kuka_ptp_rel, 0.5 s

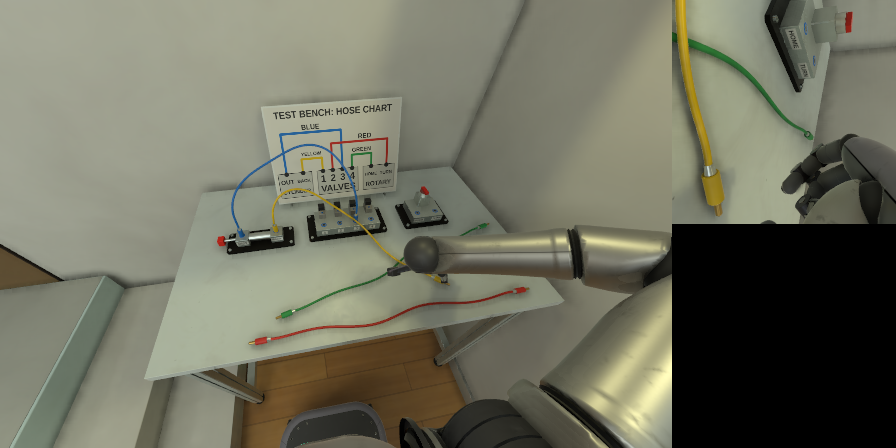R joints 139 60 20 130 53 89 -92, 387 -336 63, -29 -47 -84, 85 -53 0, 15, tips 14 20 91, 14 59 92, 6 37 63, -9 34 56. Torso joints 760. Base. Camera 128 -14 581, 66 -10 -74, -15 -99 0

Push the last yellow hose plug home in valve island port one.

PTP_REL {A1 -11.06, A2 -4.10, A3 1.97, A4 -5.78, A5 -1.18, A6 -2.89, A7 7.86}
